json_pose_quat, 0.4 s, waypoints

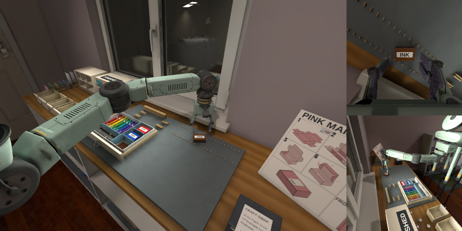R 870 -155 90, 0 0 -100, -58 81 0, 75. Base. Camera 290 -427 563, 67 51 -54, 61 -79 0
{"arm": {"position": [0.870, -0.155, 0.090], "rotation": [0.001, 0.307, -0.952, 0.000], "gripper": 0.075}, "base": [0.000, 0.000, 0.000]}

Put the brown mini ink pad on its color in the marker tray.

{"arm": {"position": [0.869, -0.154, 0.046], "rotation": [0.001, 0.307, -0.952, 0.001]}}
